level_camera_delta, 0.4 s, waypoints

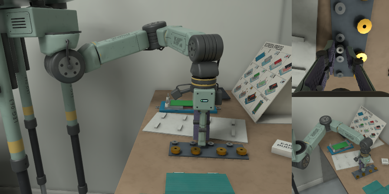R 145 306 603, 0 100 0, -16 0 -99, 23. Base. Camera 339, -1 29 96, 100 4 0

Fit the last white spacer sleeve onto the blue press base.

R500502500499500500486 B500500500
